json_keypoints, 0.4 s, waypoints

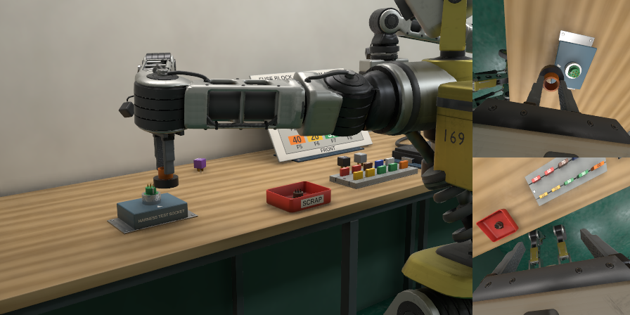R 369 -100 215, 0 0 -100, 0 -100 0, 110. L 376 450 133, 0 0 -100, 99 17 0, 30. Base. Camera -717 716 407, 91 -36 -23, -37 -93 -3
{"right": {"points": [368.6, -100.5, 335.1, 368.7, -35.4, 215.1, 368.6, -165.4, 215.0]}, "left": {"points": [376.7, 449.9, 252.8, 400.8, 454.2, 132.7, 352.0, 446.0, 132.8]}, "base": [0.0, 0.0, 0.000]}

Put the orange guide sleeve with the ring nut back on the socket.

{"right": {"points": [368.8, -101.0, 335.4, 368.9, -35.9, 215.5, 368.8, -165.9, 215.4]}, "left": {"points": [428.1, 471.8, 247.3, 434.5, 480.8, 127.3, 422.2, 464.5, 127.2]}, "base": [-0.1, 0.0, 0.000]}
